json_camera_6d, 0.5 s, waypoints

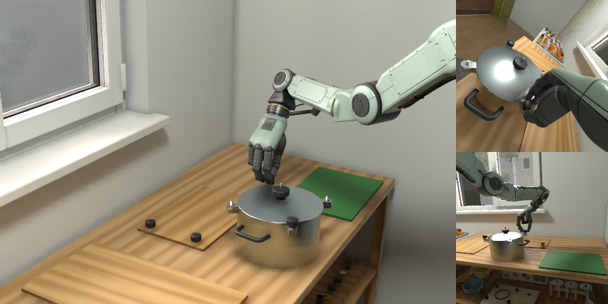R 116 63 1792, -2 93 37, -54 31 -78, 24, tips 19 34 149, 31 78 150, 8 77 150, -13 48 80. Base. Camera 1662, 2 -93 -37
{"arm": {"position": [0.116, 0.063, 1.792], "rotation": [0.839, 0.215, -0.499, -0.543, 0.306, -0.782], "gripper": 0.024, "thumb": [0.019, 0.034, 0.149], "index": [0.031, 0.078, 0.150], "middle": [0.008, 0.077, 0.150], "ring": [-0.013, 0.048, 0.080]}, "base": [0.000, 0.000, 0.000]}

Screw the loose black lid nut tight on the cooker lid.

{"arm": {"position": [0.117, 0.064, 1.791], "rotation": [0.270, 0.364, -0.891, -0.963, 0.082, -0.258], "gripper": 0.007, "thumb": [0.021, 0.046, 0.146], "index": [0.030, 0.073, 0.149], "middle": [0.007, 0.071, 0.148], "ring": [-0.013, 0.048, 0.073]}, "base": [0.000, 0.000, 0.000]}
